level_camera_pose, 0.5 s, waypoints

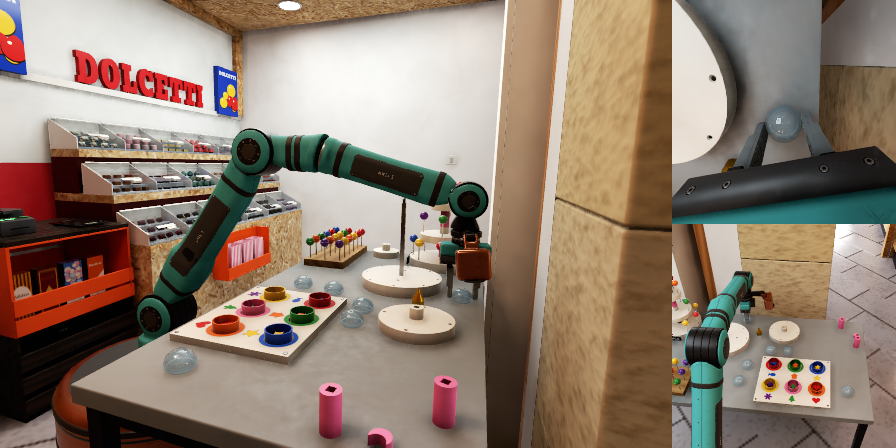R 306 300 897, 0 100 0, 98 0 -22, 47. Camera 1101, 0 15 99, 100 -1 0
R577575474500600500598500478047

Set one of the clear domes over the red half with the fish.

R575566474500600500598500478044
